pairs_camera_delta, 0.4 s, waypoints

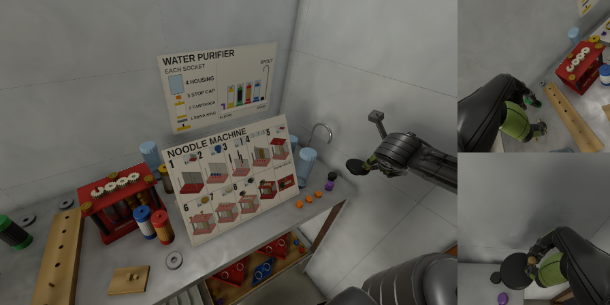R 446 41 625, -9 36 93, 98 -12 14, 7, tips 15 36 124, 23 57 125, 5 59 124, -10 43 56, -22 41 51. L -419 86 257, 0 77 64, 31 61 -73, 26, tips 15 -19 124, 15 -75 126, 6 -44 74, -10 -40 66, -21 -39 60. Base. Head -28 39. Camera 1408, 0 -77 -63

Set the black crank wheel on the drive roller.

R: position x=-19 y=-111 z=-95 rotation rx=+0.2 ry=-14.2 rz=-11.2 grip=-7 thumb thumb_x=+4 thumb_y=+27 thumb_z=-12 index index_x=-2 index_y=-16 index_z=-7 middle middle_x=+0 middle_y=-12 middle_z=-6 ring ring_x=+0 ring_y=+0 ring_z=+0 little little_x=+0 little_y=+0 little_z=+0 | L: position x=+0 y=+0 z=-1 rotation rx=+0.0 ry=+0.0 rz=+0.0 grip=+1 thumb thumb_x=+0 thumb_y=+0 thumb_z=+0 index index_x=+0 index_y=+0 index_z=+0 middle middle_x=+0 middle_y=+0 middle_z=+0 ring ring_x=+0 ring_y=+0 ring_z=+0 little little_x=+0 little_y=+0 little_z=-1 | base forward=+0 left=+0 turn_left=+0.0
